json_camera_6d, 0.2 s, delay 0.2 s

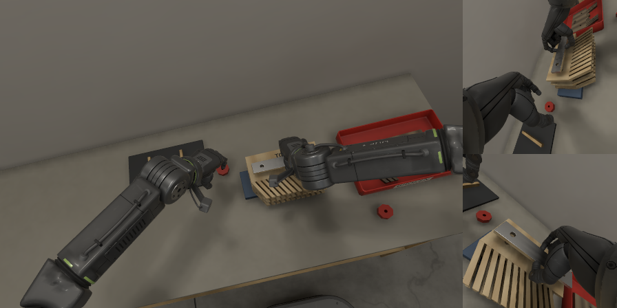R 138 20 755, 6 44 90, -20 -87 44, 14, tips 14 21 91, 14 57 92, 5 38 52, -9 35 47, -19 36 43. L -36 52 718, 12 43 90, -55 78 -30, 30, tips 12 -10 104, 12 -68 106, 6 -36 62, -8 -34 55, -18 -33 50. Base. Camera 814, -11 -43 -90
{"right": {"position": [0.138, 0.020, 0.755], "rotation": [-0.978, 0.205, -0.031, -0.197, -0.874, 0.444], "gripper": 0.014, "thumb": [0.014, 0.021, 0.091], "index": [0.014, 0.057, 0.092], "middle": [0.005, 0.038, 0.052], "ring": [-0.009, 0.035, 0.047], "little": [-0.019, 0.036, 0.043]}, "left": {"position": [-0.036, 0.052, 0.718], "rotation": [0.827, 0.459, -0.325, -0.551, 0.779, -0.300], "gripper": 0.030, "thumb": [0.012, -0.010, 0.104], "index": [0.012, -0.068, 0.106], "middle": [0.006, -0.036, 0.062], "ring": [-0.008, -0.034, 0.055], "little": [-0.018, -0.033, 0.050]}, "base": [0.000, 0.000, 0.000]}

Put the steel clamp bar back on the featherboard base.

{"right": {"position": [0.139, 0.024, 0.762], "rotation": [-0.978, 0.205, -0.031, -0.197, -0.874, 0.444], "gripper": 0.000, "thumb": [0.014, 0.031, 0.087], "index": [0.016, 0.046, 0.087], "middle": [0.005, 0.038, 0.052], "ring": [-0.009, 0.035, 0.047], "little": [-0.018, 0.036, 0.042]}, "left": {"position": [-0.036, 0.052, 0.718], "rotation": [0.827, 0.460, -0.325, -0.551, 0.779, -0.299], "gripper": 0.030, "thumb": [0.012, -0.010, 0.104], "index": [0.012, -0.069, 0.106], "middle": [0.006, -0.036, 0.062], "ring": [-0.008, -0.034, 0.055], "little": [-0.018, -0.033, 0.049]}, "base": [0.000, 0.000, 0.000]}
